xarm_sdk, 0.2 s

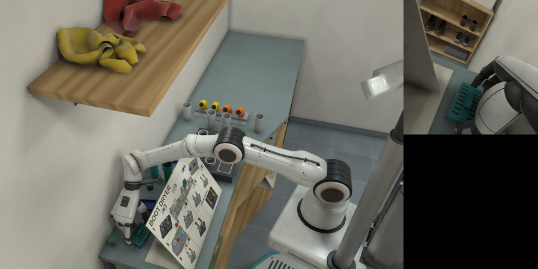R 656 353 30, -19 -3 -98, -12 99 0, 56, tips 22 15 176, 22 122 178, 9 61 101, -14 57 90, -30 56 81. Base. Camera -11 868 1283, 42 -61 -67, -84 -55 -2
arm.set_servo_cartesian([655.9, 352.9, 29.8, -179.9, -10.9, -173.0])
arm.set_gripper_position(348)
arm.move_thumb(21.5, 14.5, 176.4)
arm.move_index(21.6, 121.9, 178.1)
arm.move_middle(9.1, 61.3, 100.6)
arm.move_ring(-14.1, 56.8, 89.7)
arm.move_little(-29.8, 55.7, 80.7)
base.move(0.0, 0.0, 0.0)

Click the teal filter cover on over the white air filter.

arm.set_servo_cartesian([656.2, 351.4, 35.0, -179.8, -10.9, -173.0])
arm.set_gripper_position(254)
arm.move_thumb(23.4, 54.4, 169.4)
arm.move_index(24.5, 82.0, 172.0)
arm.move_middle(9.1, 61.5, 95.9)
arm.move_ring(-14.1, 57.4, 85.6)
arm.move_little(-29.0, 56.7, 77.8)
base.move(0.0, 0.1, 0.0)
